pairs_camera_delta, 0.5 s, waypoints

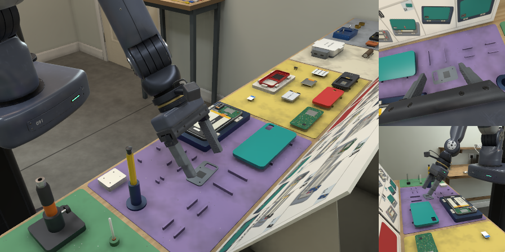R 28 65 644, 46 87 18, -59 45 -67, 83. Base. Camera 449, -1 -83 -55

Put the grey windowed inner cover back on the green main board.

position x=+0 y=+21 z=+13 | base forward=+0 left=+0 turn_left=+0.0
